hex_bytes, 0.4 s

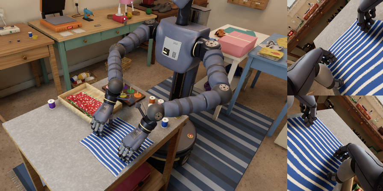R -133 730 695, -1 100 0, -50 0 -87, 54, tips 15 13 125, 21 82 126, 4 81 126, -12 78 121, -28 80 109. L -9 730 572, -1 100 0, 82 1 57, 61, tips 15 -9 124, 21 -84 125, 4 -84 125, -13 -85 122, -28 -87 109. Base. Camera 1525, 4 59 81, 100 -7 0

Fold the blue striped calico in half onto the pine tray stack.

8007FD8077F08147FB7977F47F58008008008008008008008007F28008007F17FF7FF7FE80E8008008006598067DC80880080F80080E8087FD7FF8368007FD82E800800800800
